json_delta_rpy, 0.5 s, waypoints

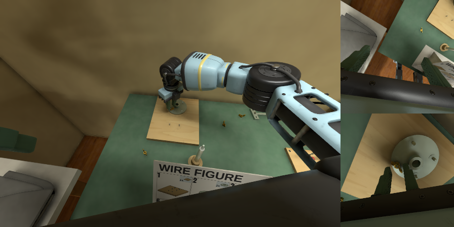R 625 -92 48, 0 0 -100, 50 -87 0, 25. L 303 222 381, 25 1 -97, 0 -100 -1, 110. Base. Head -10 52. Camera 201 -13 533, 61 -11 -79, -17 -98 0

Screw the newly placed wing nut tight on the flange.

{"right": {"position": {"x": 0.1, "y": 0.0, "z": -8.1}, "rotation": {"roll": 0.0, "pitch": 0.0, "yaw": 0.2}, "grip": 0.00}}
